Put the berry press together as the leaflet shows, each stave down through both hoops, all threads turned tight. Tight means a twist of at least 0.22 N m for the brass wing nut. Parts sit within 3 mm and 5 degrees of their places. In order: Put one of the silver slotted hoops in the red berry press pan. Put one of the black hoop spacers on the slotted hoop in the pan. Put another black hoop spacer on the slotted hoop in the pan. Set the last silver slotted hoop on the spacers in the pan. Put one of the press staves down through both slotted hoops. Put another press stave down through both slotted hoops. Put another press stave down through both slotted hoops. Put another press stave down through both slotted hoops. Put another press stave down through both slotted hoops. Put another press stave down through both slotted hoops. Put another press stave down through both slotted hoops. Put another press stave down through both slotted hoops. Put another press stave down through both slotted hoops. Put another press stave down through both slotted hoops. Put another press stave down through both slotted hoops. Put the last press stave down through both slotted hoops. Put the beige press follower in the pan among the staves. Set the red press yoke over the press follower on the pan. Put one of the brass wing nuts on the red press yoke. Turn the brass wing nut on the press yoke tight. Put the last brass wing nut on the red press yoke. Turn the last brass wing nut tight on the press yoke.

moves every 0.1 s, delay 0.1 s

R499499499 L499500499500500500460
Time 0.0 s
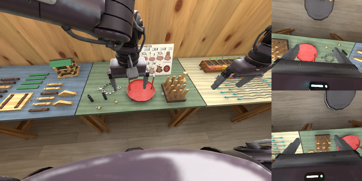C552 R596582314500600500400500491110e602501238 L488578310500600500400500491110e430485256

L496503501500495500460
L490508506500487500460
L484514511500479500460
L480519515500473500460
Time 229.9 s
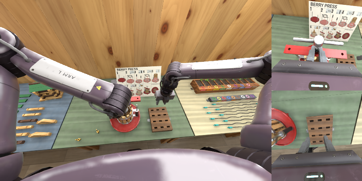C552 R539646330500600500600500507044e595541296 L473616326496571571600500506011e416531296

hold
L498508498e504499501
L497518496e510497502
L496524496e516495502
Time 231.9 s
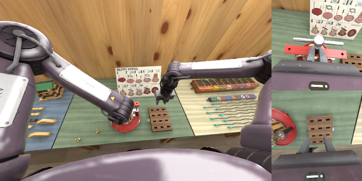C552 R539646330500600500600500507044e595541295 L472633326494571571600500509011e429531298

hold
hold
L498498498
hold
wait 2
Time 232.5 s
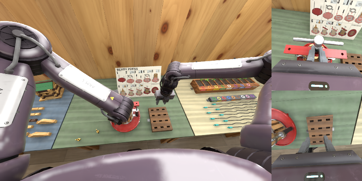C552 R539646330500600500600500507044e595541295 L471633326494571571600500509011e429531298

hold
L500500498500499501500
L500503498
L500504497
L499503497
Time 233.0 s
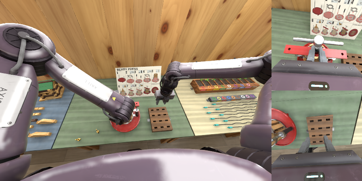C552 R539646330500600500600500507044e595541295 L472635326493571570600501509011e430532299

L499503498
L499503498
L499503498
L499503498
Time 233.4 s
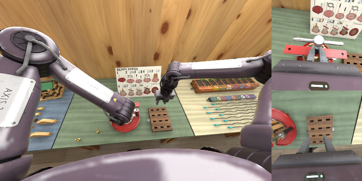C552 R539646330500600500600500507044e595541295 L472637326493571570600501510011e431534299

L499503498
L499503498
L499503498
L499503498
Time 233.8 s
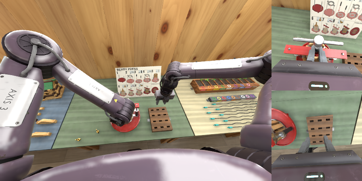C552 R539646330500600500600500507044e595541295 L472639326493571570600501510011e431535300

L499503497
L499502497
hold
hold
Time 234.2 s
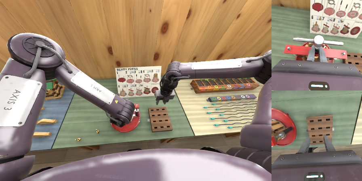C552 R539646330500600500600500507044e595541295 L472641326493571571600500509011e432537300

R509497499 L499500499500500500519
R520495501 L499499497
R527495502 L500491490
R529496502e518507485 L501483482e511484497
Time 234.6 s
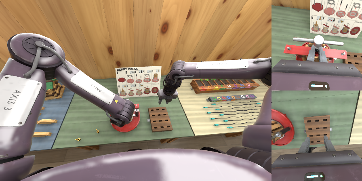C552 R547645330500600500600500507044e600541291 L472640325493570571600500510015e432536300

R523499500e513509489 L499481476499500500500e516475494
R515503498 L496488478498499499515e510478493
R506503499 L486503483494496496500e489489495
L476517488491494494500
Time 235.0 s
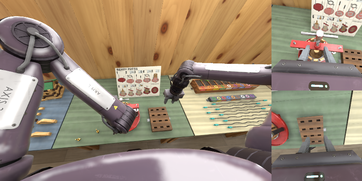C552 R554645331499600500600501507044e604544288 L470635318493572569599499510044e437529299

L467526489488492492500e439513496
L462531485485491491500e421523488
L460532482484490491500e413531476
L461532481485489492500e417537465
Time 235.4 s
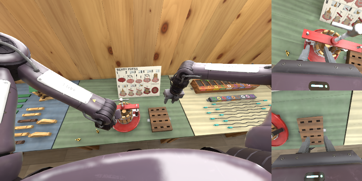C552 R554646331500600500600500507044e604544287 L456647312495585552597491524044e414533295

L461532481485489493500e428539457
L461531482484489493500e439537452
L461531483484488494500e454534453
L461532483484488495500e466533457
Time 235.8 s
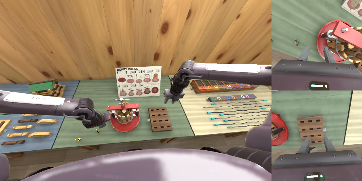C552 R555645331500600500600500507044e605544287 L440661305497595530590489543044e382550279

L461532483485488496500e477528464
L462532484485488497500e489518479
L469534486487490498500e497512494
L478534489491492499500e503512503
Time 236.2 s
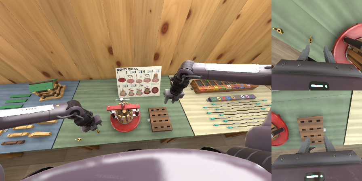C552 R555646331500600500600500507044e605544288 L423676299499600507580496560044e372562264

L488529493495496499500
L496521498
L500511499500500500500
hold
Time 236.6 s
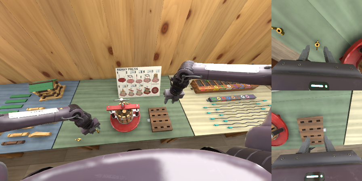C552 R554646331500600500600500507044e605544287 L418688296501600500577500564044e373566265

L500499499
hold
hold
hold
L501500500
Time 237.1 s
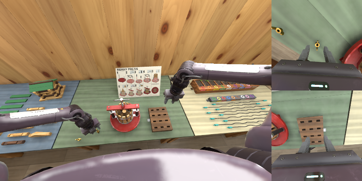C552 R555646331500600500600500507044e605544288 L418688296500600500577500564044e373567265

hold
L501499500
hold
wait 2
L501510498
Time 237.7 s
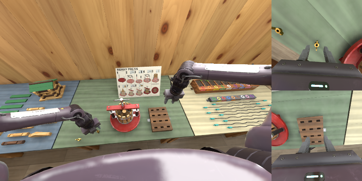C552 R554646331500600500600500507044e605544287 L419688297500600500577500564044e373567265

L501520498500499501500
L501522498
L501519500500500500460
L500511499500500500460
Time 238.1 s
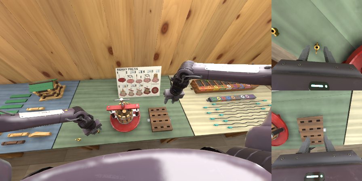C552 R554646331500600500600500507044e605544288 L419695297500600500576500565044e376571268

L500503498500500500460
hold
L500499499500500500470
hold
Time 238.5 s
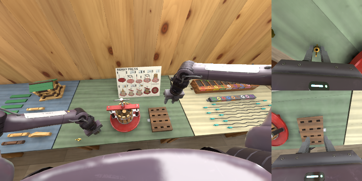C552 R554646331500600500600500507044e605544287 L419698296500600500576501565017e377573269

L500497500
L500488499
L500476499
L501462499
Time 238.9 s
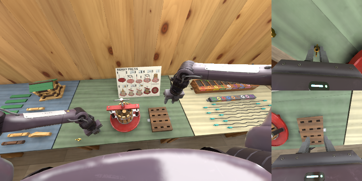C552 R554646331500600500600500507044e605544287 L419696296500600500576501565016e376572268

L501453499
L502448500500499500500
L503446500500498500500
L504445501500498500500
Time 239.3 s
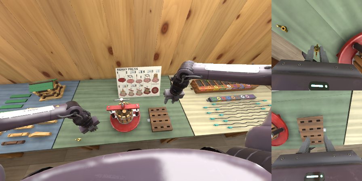C552 R555646331500600500600500507044e605544288 L420674297500600500575500566016e369561260

L506446502499497500500e496481495
L508446502499496500500e500480500
L511447503499494500500
L517449506500491500500e507479512
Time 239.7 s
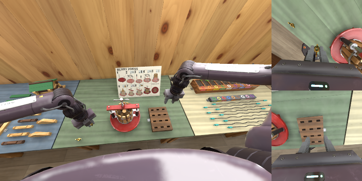C552 R554645331500600500600500507044e605544288 L423650298500600500572500570016e368552257

L524453508499489500500e512470522
L532462512499485500500e521463532
L539472514500481500500e530460537
L543476516500478500500e535465537
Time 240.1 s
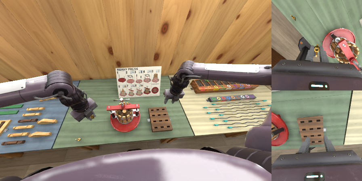C552 R555646331500600500600500507044e605544288 L434632303500600500556500583016e377538269

L545477517500477500500e539471535
L546477517500476500500e541475532
L546477517500476500500e540483529
L547477517500477499500e541483524
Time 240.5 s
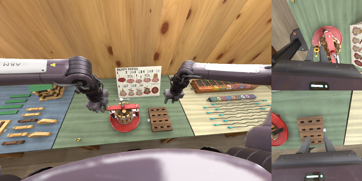C552 R554646331500600500600500507044e605544287 L451623309499600500529500596016e389528279

L546478517500477499500e543481519
L545477518501476500500e543484516
L545478517500476500500e546484513
L542481516500478499500e543487510
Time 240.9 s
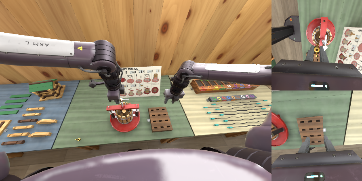C552 R554645331500600500600500507044e605544287 L472613317500600500494500600016e408520288

L539486515501480499500
L533502513501482499500
L525520510500486500500
L517537507500490500500
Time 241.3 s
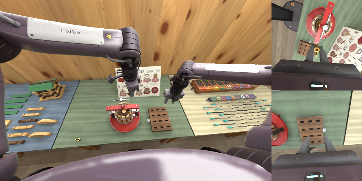C552 R554646331500600500600500507044e604544287 L490609324500600500463500593016e424518292

L511547504501493500500
R499499499 L506549501
L502544499501499499500
L500534498
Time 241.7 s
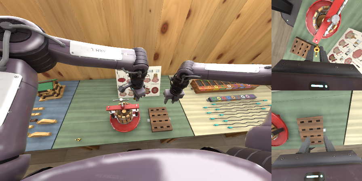C552 R554646331500600500600500507044e604544287 L496628326499600500453500588016e432530298

L499524498
L499512499500500500500
hold
hold
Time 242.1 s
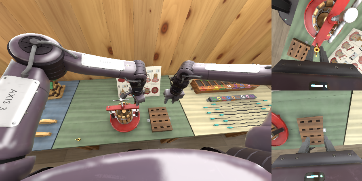C552 R554646331500600500600500507044e604544287 L496639326500600500453500588016e434537301

hold
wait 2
L498499498
hold
L498499498
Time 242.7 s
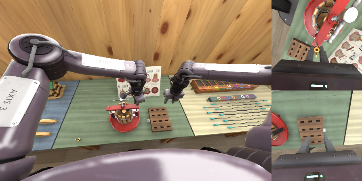C552 R554646331500600500600500507044e604544287 L496639326500600500453500588016e433537301

hold
hold
hold
L499505499
L500511499
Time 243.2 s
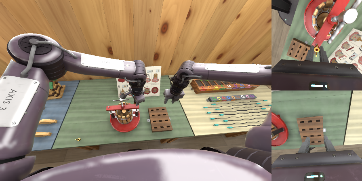C552 R554646331500600500600500507044e604544287 L496639326500600500453500588016e433537301

L500511498
L500507499
L499505499
L499504498
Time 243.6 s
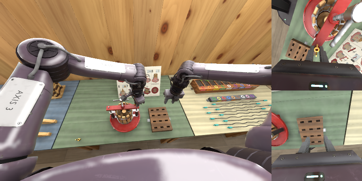C552 R554646331500600500600500507044e604544287 L496643326500600500453500588016e434540301

L499505498
L499505498500502500500
L499503499499515500500
L499500498499529500500e509490498
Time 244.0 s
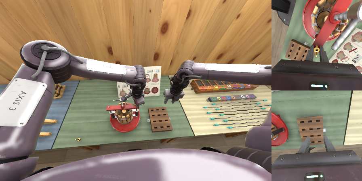C552 R554646331500600500600500507044e604544287 L496646326500600500457500590017e435541301

L499500498500536500500
L499500498500538500500
L499500498500537500500
L499500498500534500500
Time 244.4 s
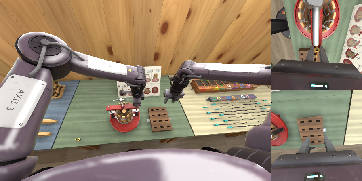C552 R554645331500600500600500507044e604544287 L496645326500600499516501599016e438535300

L499500498500521500500
L499500498500508500500
hold
hold
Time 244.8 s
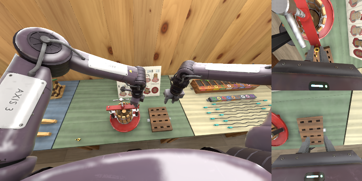C552 R554645331500600500600500507044e604544287 L496645326499600499535501594016e439534300

L499500498500499500526
hold
hold
hold
hold
